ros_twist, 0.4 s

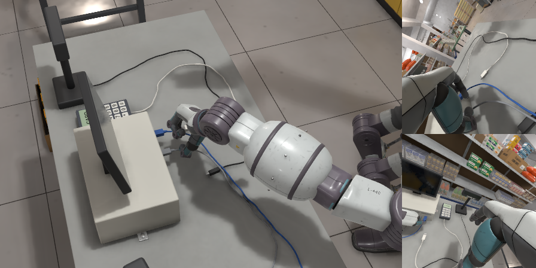R 682 127 367, 0 0 -100, 100 0 0, 119, tips 21 -14 152, 30 130 154, 6 130 155. L 771 379 62, 42 11 -90, -39 92 -7, 11, tips 24 -36 134, 26 -81 135, 9 -54 93. Camera 625 1269 1152, 6 -65 -76, -100 -8 -1

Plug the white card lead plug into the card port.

right_twist: {linear: {x: 0.000, y: 0.000, z: 0.000}, angular: {x: 0.00, y: 0.00, z: 0.00}}
right_gripper: {position: 0.119}
right_thumb: {thumb_x: 0.000, thumb_y: 0.000, thumb_z: 0.000}
right_index: {index_x: 0.000, index_y: 0.000, index_z: 0.000}
right_middle: {middle_x: 0.000, middle_y: 0.000, middle_z: 0.000}
left_twist: {linear: {x: -0.048, y: -0.192, z: 0.009}, angular: {x: 0.00, y: -0.01, z: -0.21}}
left_gripper: {position: 0.015}
left_thumb: {thumb_x: 0.000, thumb_y: 0.000, thumb_z: 0.000}
left_index: {index_x: 0.000, index_y: 0.000, index_z: 0.000}
left_middle: {middle_x: 0.000, middle_y: 0.000, middle_z: 0.000}
